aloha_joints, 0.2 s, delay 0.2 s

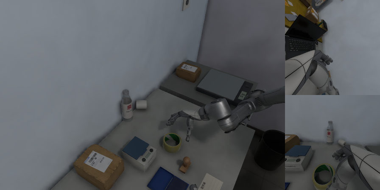R joints -11 41 -13 134 -3 -83 104, 482 -411 91, 44 23 -87, 46 -89 0, 104, tips 9 -10 133, 25 113 135, 7 113 136, -11 113 131. L joints 39 30 -11 109 -129 57 -70, 665 25 404, 25 -97 2, -89 -22 40, 104, tips 9 10 133, 25 -112 135, 7 -113 135, -11 -113 131. Torso joints 688. Camera 752 195 877, -12 -75 -65, -99 16 -1
[0.684, 0.522, -0.190, 1.898, -2.249, 0.991, -1.229, 1.00, 0.009, 0.010, 0.133, 0.025, -0.112, 0.135, 0.007, -0.113, 0.135, -0.011, -0.113, 0.131, -0.190, 0.719, -0.235, 2.336, -0.045, -1.449, 1.812, 1.00, 0.009, -0.010, 0.133, 0.025, 0.113, 0.135, 0.007, 0.113, 0.136, -0.011, 0.113, 0.131, 0.688]

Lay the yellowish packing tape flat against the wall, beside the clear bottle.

[0.685, 0.522, -0.189, 1.899, -2.249, 0.992, -1.228, 1.00, 0.009, 0.010, 0.133, 0.025, -0.112, 0.135, 0.007, -0.113, 0.135, -0.011, -0.113, 0.131, -0.161, 0.662, -0.307, 2.195, -0.126, -1.350, 1.839, 0.87, 0.010, 0.000, 0.134, 0.025, 0.104, 0.136, 0.007, 0.107, 0.136, -0.011, 0.104, 0.131, 0.688]
